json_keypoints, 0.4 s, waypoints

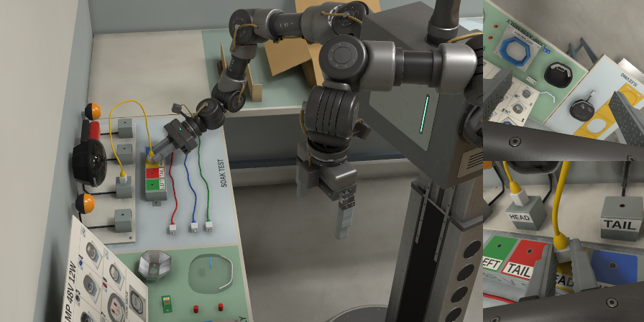R 507 -587 58, 92 2 -40, 2 -100 1, 17. L 538 277 539, 0 0 -100, 0 100 0, 110. Base. Camera 1126 1038 1397, -38 -68 -62, -87 48 1
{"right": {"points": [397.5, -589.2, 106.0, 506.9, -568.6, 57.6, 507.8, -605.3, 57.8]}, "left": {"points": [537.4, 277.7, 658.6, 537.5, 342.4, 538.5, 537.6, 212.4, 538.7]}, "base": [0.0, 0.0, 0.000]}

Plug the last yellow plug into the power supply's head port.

{"right": {"points": [398.8, -589.3, 86.2, 507.2, -577.0, 35.2, 507.7, -597.0, 35.3]}, "left": {"points": [535.5, 279.5, 657.1, 535.8, 344.1, 536.9, 535.9, 214.1, 537.4]}}
